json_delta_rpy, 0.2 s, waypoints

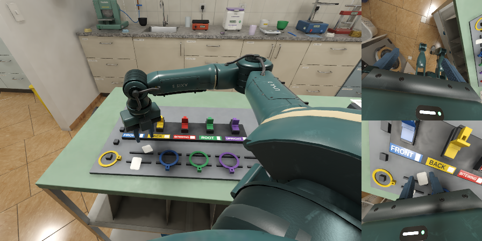R 463 -232 63, 11 -2 -99, -23 -97 -1, 38. L 362 206 285, 0 0 -100, 0 -100 0, 110. Base. Head -43 40. Camera 91 -58 462, 56 -52 -64, -68 -73 0

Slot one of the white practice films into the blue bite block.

{"right": {"position": {"x": -1.4, "y": 1.4, "z": -15.0}, "rotation": {"roll": -0.4, "pitch": 0.4, "yaw": 0.0}}, "left": {"position": {"x": 0.0, "y": -0.1, "z": 0.0}}, "base": {"forward": 0.1, "left": 0.1, "turn_left": 0.0}, "head": {"pan": 0.1, "tilt": 0.0}}
